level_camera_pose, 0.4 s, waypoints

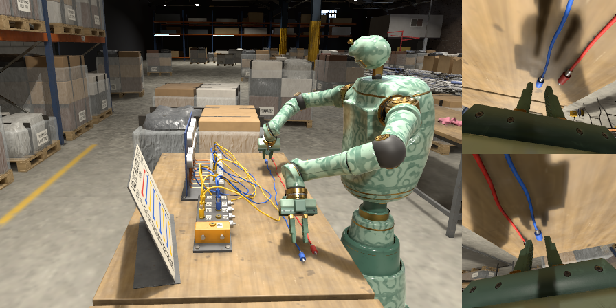R 197 562 1862, -1 82 57, -100 1 -4, 24. L 213 562 992, 2 83 -56, 100 0 4, 24. Base. Camera 610, 0 28 96, 100 -1 0
R549640715499582557400501496024 L553640498502583444600500504024 B500500500

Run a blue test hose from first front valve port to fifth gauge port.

R549649722499582557400500498024 L554649491503583444600500505024
